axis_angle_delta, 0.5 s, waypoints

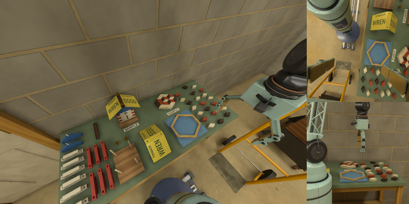R 449 40 337, 0 0 -100, 50 87 0, 176. Base. Camera 45 251 792, 54 34 -77, 53 -85 0

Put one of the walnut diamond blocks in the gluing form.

position: 7.9 -0.9 -2.2; rotation: -0.01 0.02 -1.00 7.1; gripper: 11.5
base: 0.0 0.0 0.0
